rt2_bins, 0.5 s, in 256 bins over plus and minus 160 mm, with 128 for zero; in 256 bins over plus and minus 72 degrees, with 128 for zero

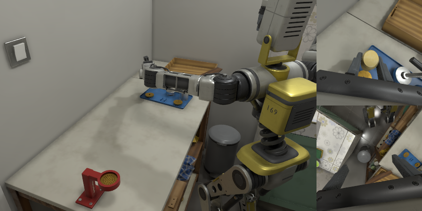R 284 -190 1272, 0 0 -100, 0 100 0, 110. L 702 241 897, 65 -31 -69, -43 -90 0, 35. Base. Camera -579 773 1533, 78 -36 -51, -41 -91 2

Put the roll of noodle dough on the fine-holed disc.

0 128 128 128 128 128 128 0 62 207 141 128 128 129 178 128 128 128
